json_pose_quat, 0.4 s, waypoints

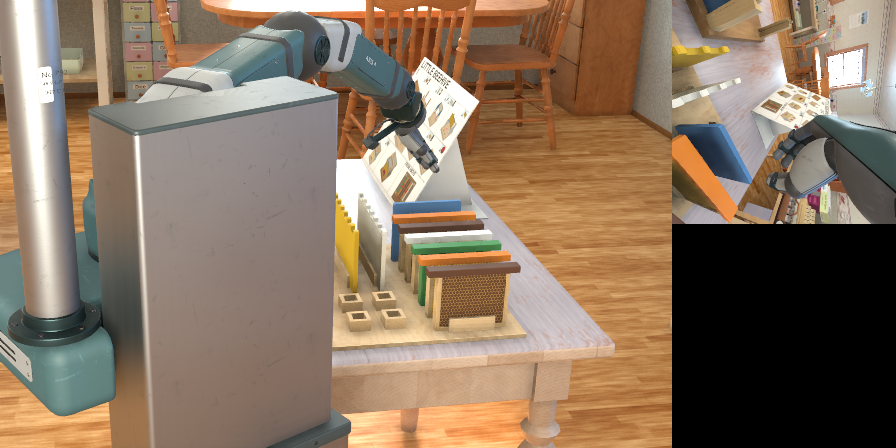R 368 -764 206, -29 -51 -81, 88 -48 0, 19, tips 15 30 125, 24 63 126, 6 64 126. Base. Camera -929 535 804, 72 -59 -37, -63 -78 2
{"arm": {"position": [0.368, -0.764, 0.206], "rotation": [0.157, 0.819, 0.483, -0.267], "gripper": 0.019, "thumb": [0.015, 0.030, 0.125], "index": [0.024, 0.063, 0.126], "middle": [0.006, 0.064, 0.126]}, "base": [0.000, 0.000, 0.000]}

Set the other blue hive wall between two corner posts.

{"arm": {"position": [0.373, -0.762, 0.120], "rotation": [0.158, 0.817, 0.487, -0.266], "gripper": 0.021, "thumb": [0.015, 0.029, 0.124], "index": [0.024, 0.065, 0.126], "middle": [0.006, 0.066, 0.126]}}
